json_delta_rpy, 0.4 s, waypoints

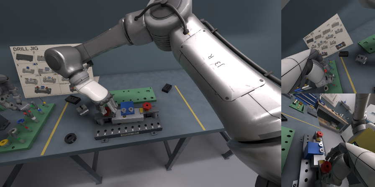R 449 87 115, -2 1 -100, -59 -81 0, 47, tips 13 19 134, 26 82 135, 7 82 135, -11 43 71. L 462 381 192, 0 0 -100, -97 -23 0, 6, tips 16 -34 134, 17 -67 135, 7 -47 80, -11 -43 71. Base. Head -9 41. Camera 138 -10 465, 74 -12 -66, -16 -99 0

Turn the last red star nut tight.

{"right": {"position": {"x": -0.1, "y": -1.2, "z": 0.5}, "rotation": {"roll": -0.4, "pitch": -0.7, "yaw": 54.2}, "thumb": {"thumb_x": -0.1, "thumb_y": 0.1, "thumb_z": 0.0}, "middle": {"middle_x": -0.2, "middle_y": -0.5, "middle_z": -0.4}, "ring": {"ring_x": 0.0, "ring_y": 0.2, "ring_z": -0.3}}, "left": {"position": {"x": -0.1, "y": 0.1, "z": 0.0}, "thumb": {"thumb_x": 0.0, "thumb_y": 0.0, "thumb_z": -0.8}, "index": {"index_x": -0.1, "index_y": 0.2, "index_z": -0.1}, "middle": {"middle_x": -0.1, "middle_y": -0.1, "middle_z": 0.2}, "ring": {"ring_x": 0.0, "ring_y": 0.0, "ring_z": 0.1}}, "base": {"forward": 0.1, "left": 0.1, "turn_left": 0.0}, "head": {"pan": 0.2, "tilt": 0.0}}
